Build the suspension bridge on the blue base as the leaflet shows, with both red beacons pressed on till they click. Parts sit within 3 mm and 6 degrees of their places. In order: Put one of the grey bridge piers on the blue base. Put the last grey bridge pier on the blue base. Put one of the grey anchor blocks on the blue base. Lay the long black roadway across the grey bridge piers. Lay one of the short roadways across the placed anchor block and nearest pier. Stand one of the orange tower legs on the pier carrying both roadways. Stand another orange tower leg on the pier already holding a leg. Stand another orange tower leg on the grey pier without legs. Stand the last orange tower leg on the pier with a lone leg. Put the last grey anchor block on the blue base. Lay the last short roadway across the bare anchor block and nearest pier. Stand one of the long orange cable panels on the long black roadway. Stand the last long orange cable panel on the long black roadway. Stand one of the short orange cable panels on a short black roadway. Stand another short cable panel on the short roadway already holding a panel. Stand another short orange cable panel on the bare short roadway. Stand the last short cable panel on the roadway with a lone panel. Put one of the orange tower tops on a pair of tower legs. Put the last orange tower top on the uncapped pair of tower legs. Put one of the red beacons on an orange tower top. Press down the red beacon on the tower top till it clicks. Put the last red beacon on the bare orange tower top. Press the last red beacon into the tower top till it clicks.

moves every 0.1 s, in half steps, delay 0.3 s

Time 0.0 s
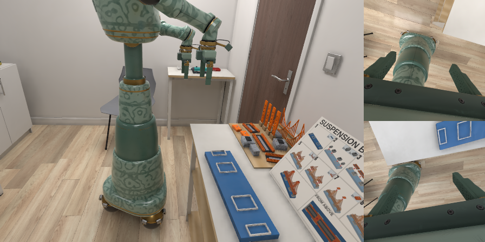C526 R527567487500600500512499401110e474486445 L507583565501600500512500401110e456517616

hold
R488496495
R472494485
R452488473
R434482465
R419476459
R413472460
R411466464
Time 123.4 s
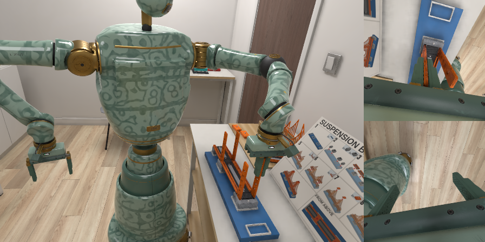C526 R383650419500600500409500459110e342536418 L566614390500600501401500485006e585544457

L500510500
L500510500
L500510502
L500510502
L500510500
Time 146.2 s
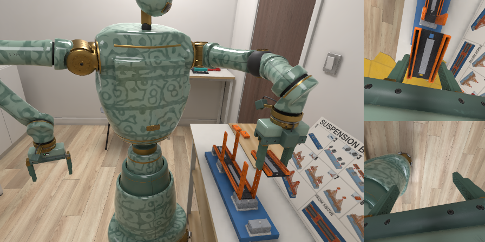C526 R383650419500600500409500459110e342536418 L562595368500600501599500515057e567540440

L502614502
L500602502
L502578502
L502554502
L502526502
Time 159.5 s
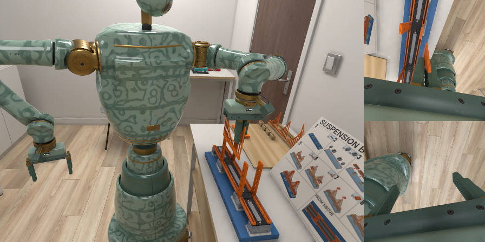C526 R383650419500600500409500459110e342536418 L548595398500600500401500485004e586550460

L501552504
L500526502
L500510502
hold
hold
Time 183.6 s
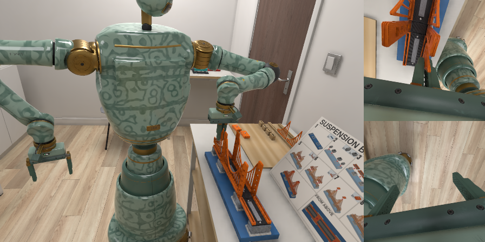C526 R383650419500600500409500459110e342536418 L544617448500600500401500485004e598558496

L503504493
L502506498
L500506500
L498508500
L498508500
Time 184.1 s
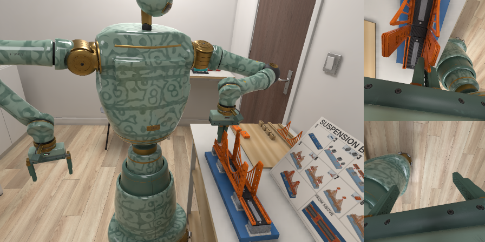C526 R383650419500600500409500459110e342536418 L545618446499600500401499485004e598559496

L500510500
L500510502
L500510502
hold
L500502500
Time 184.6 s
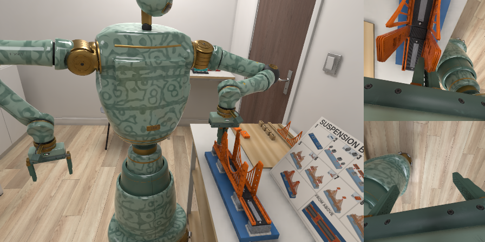C526 R383650419500600500409500459110e342536418 L545621446499600500401499485004e597560496

L500500500
hold
hold
hold
hold
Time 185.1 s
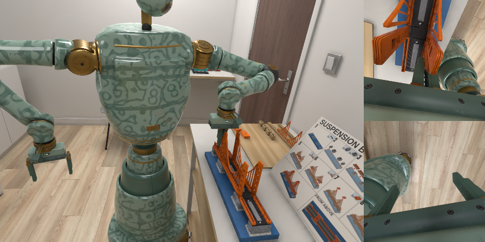C526 R383650419500600500409500459110e342536418 L545621446499600500401499485004e597560496

hold
hold
hold
hold
hold
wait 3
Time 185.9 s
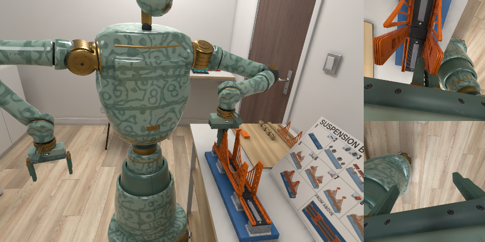C526 R383650419500600500409500459110e342536418 L545621446499600500401499485004e597560496

hold
hold
hold
hold
hold
hold
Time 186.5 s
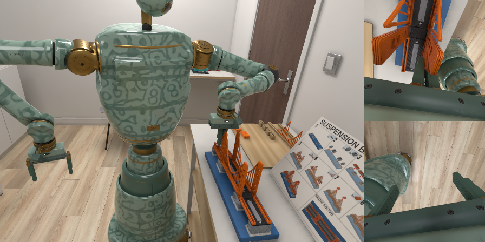C526 R383650419500600500409500459110e342536418 L545621446499600500401499485004e597560496

hold
hold
hold
L500500500500500500510
L500500500500500500506
hold
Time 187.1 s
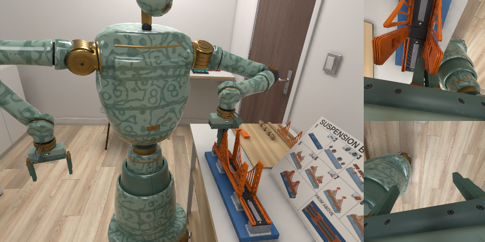C526 R383650419500600500409500459110e342536418 L545621446499600500401499485004e597560496

L500482500
L500456500
L502426502
L507404507
L536424525
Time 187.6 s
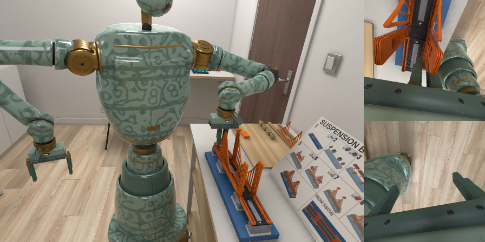C526 R383650419500600500409500459110e342536418 L545619446499600500401499485009e598558495

L574468547500502500500
L599498563
L604508570500502500512
L603510573
L602510571502502498500
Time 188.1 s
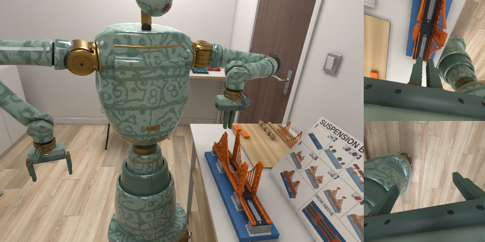C526 R383650419500600500409500459110e342536418 L555604452499600500401499486009e599548514

L602510569
L604510568500502498500
L602510569500504498500e458482569
L602510569e464494554
L602510567
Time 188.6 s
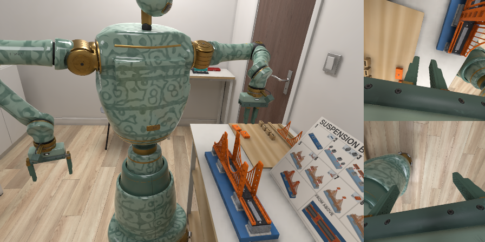C526 R383650419500600500409500459110e342536418 L582607470499600500401499487021e589538543

L604510568
L602510569500502498500
L602510569500504498500e490504512
L602510567e498510502
L602510565e505514495
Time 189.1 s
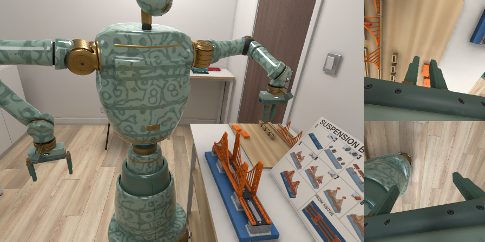C526 R383650419500600500409500459110e342536418 L609609488499600500401499489021e581536553

L597516561502502498500e514516486
L586528557502504498500
L561536539
L531542517
L511530502
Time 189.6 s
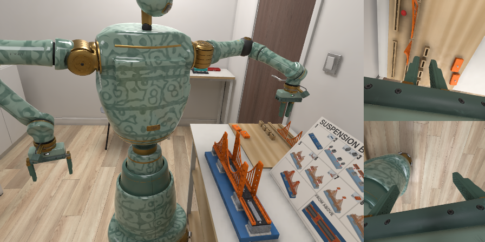C526 R383650419500600500409500459110e342536418 L636614507499600499400499491021e583540552

L502514498
hold
hold
L500518500
L500536500
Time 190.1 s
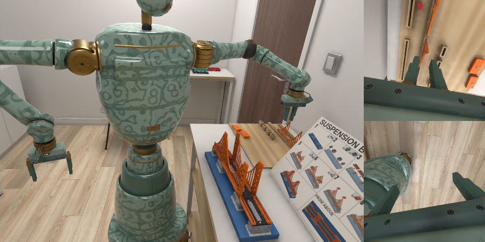C526 R383650419500600500409500459110e342536418 L641620509500600500400500491021e585541549

L500550500
L500552500
L500546500
L500532498
L500518500
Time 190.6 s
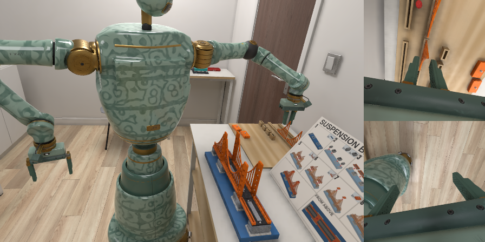C526 R383650419500600500409500459110e342536418 L641628509500600500400500491021e587542546

hold
hold
L500498500500500500485
hold
hold
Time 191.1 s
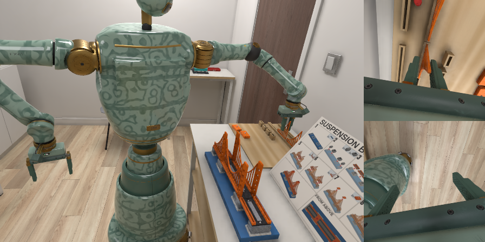C526 R383650419500600500409500459110e342536418 L641634509500600500400500491021e588543544

L498498500500500500497
hold
hold
L500498500500500500508
L500484500
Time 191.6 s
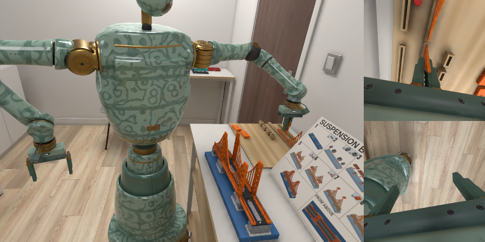C526 R383650419500600500409500459110e342536418 L641634509500600500400500492004e588543544

L500468500
L500448500
L500436500e485496523
L500440500
L500452502
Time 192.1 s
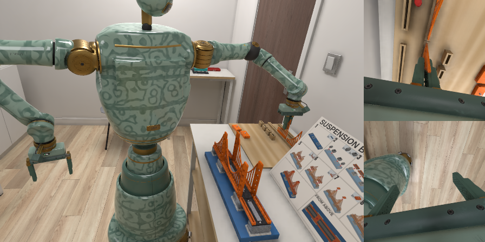C526 R383650419500600500409500459110e342536418 L641628509500600500400500492004e587542546

L500472500
hold
hold
hold
hold
